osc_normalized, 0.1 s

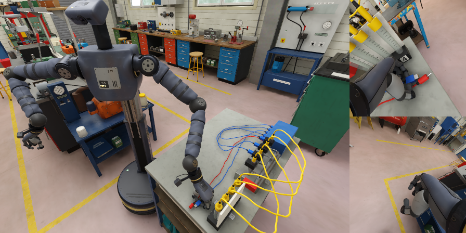R 291 -482 122, 11 3 -99, -4 -100 -4, 17, tips 17 25 106, 17 69 108, 6 43 74, -10 40 66, -21 40 59. L 519 485 -4, 8 -7 -99, -67 -74 0, 11, tips 17 -22 105, 19 -52 108, 6 -44 74, -10 -40 66, -21 -39 60. Base. Camera 901 412 807, -81 -7 -59, -6 100 -4

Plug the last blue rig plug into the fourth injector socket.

[0.000, 0.000, 0.000, 0.000, 0.000, 0.000, 0.65, 0.000, 0.000, 0.000, 0.000, 0.000, 0.000, 0.000, 0.000, 0.000, 0.000, 0.000, 0.000, 0.000, 0.000, 0.000, 0.000, 0.000, 0.000, 0.000, 0.000, 0.000, 1.00, 0.006, -0.087, -0.037, 0.014, 0.068, -0.067, 0.000, 0.000, -0.012, 0.000, 0.000, -0.018, 0.004, 0.003, -0.017, 0.000, 0.000, 0.000]
